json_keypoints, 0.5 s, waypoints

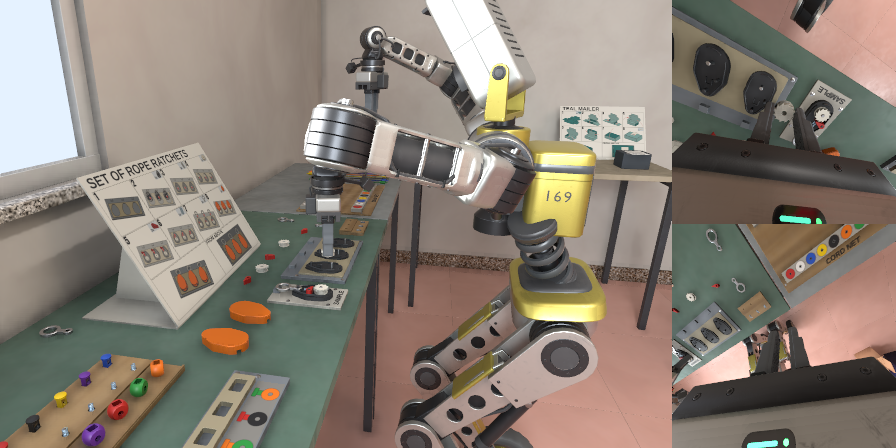R 391 -329 314, 0 0 -100, -27 -96 0, 15. L 370 149 79, 0 1 -100, -34 94 1, 27. Base. Camera 89 1001 425, 28 -91 -31, -96 -29 0
{"right": {"points": [391.3, -329.5, 433.7, 395.4, -312.5, 313.7, 386.2, -345.9, 313.7]}, "left": {"points": [369.8, 148.2, 199.2, 361.4, 171.4, 79.5, 377.6, 127.1, 79.0]}, "base": [0.0, 0.0, 0.000]}

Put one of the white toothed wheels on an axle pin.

{"right": {"points": [391.5, -329.4, 433.6, 395.5, -312.3, 313.6, 386.3, -345.7, 313.6]}, "left": {"points": [374.5, 108.4, 171.0, 371.5, 118.0, 51.0, 378.1, 99.1, 51.0]}}
